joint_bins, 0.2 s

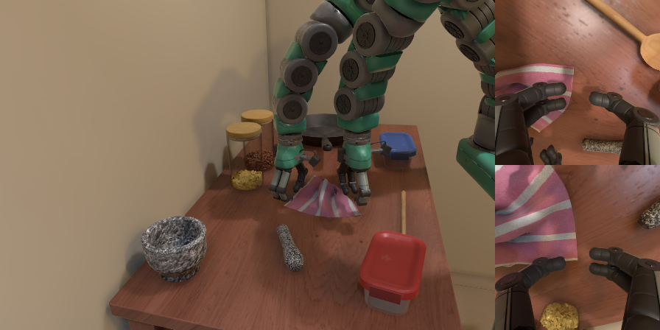R joints -11 15 -4 22 8 16 -47, 621 -63 42, 0 0 -100, 53 85 0, 30, tips 0 -24 129, 12 23 131, -12 23 131. L joints -37 9 15 29 -40 14 -22, 471 -22 57, -1 0 -100, -23 97 1, 29, tips 0 24 129, 12 -22 131, -12 -22 131. Camera 607 798 520, 13 -90 -41, -99 -11 -6

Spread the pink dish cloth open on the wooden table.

128 128 128 128 128 128 128 60 128 128 128 128 128 128 128 128 128 127 130 126 129 126 126 125 60 128 128 128 128 128 128 128 128 128
